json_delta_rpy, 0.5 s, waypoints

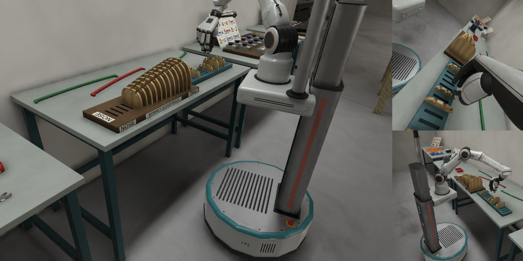R 496 -346 960, 1 1 -100, 23 97 1, 18, tips 21 47 177, 34 86 178, 8 86 178, -14 57 93, -30 56 84. Base. Camera -13 1271 1381, 28 -81 -51, -93 -36 6

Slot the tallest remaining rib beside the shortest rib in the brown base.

{"arm": {"position": {"x": -9.5, "y": -48.2, "z": -32.9}, "rotation": {"roll": -0.8, "pitch": 0.2, "yaw": 0.0}, "thumb": {"thumb_x": -0.8, "thumb_y": -0.3, "thumb_z": 0.0}, "middle": {"middle_x": 0.0, "middle_y": -0.5, "middle_z": 0.0}, "ring": {"ring_x": 0.0, "ring_y": 0.0, "ring_z": 0.2}, "little": {"little_x": 0.3, "little_y": -0.7, "little_z": -0.4}}}
